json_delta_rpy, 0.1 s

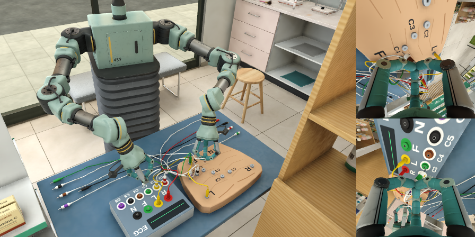R 668 -75 137, 26 37 -89, -97 11 -23, 2, tips 0 -11 132, 6 3 130, -7 6 132. L 639 182 117, 41 -20 -89, 78 58 23, 1, tips 0 8 132, 7 -4 129, -7 -7 133. Base. Camera 1313 -240 929, -73 32 -61, 37 93 4

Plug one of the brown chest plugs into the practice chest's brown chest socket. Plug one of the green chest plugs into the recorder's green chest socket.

{"right": {"position": {"x": 0.9, "y": 3.0, "z": -3.3}, "grip": 0.00}, "left": {"position": {"x": 2.7, "y": -1.3, "z": -2.8}, "grip": 0.00}}
